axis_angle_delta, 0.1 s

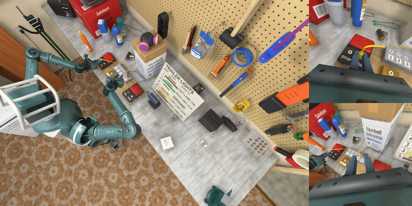R 486 -167 293, 78 27 -57, 31 -95 -3, 22. L 581 171 112, 84 -7 -54, -9 -100 -2, 11. Base. Camera 141 -654 1274, 28 16 -95, 50 -87 0

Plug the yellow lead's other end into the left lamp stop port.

right position: 0.0 0.0 0.0
left position: 0.2 0.2 -0.1; rotation: -0.76 -0.65 0.00 0.3; gripper: 0.0
base: 0.0 0.0 0.0
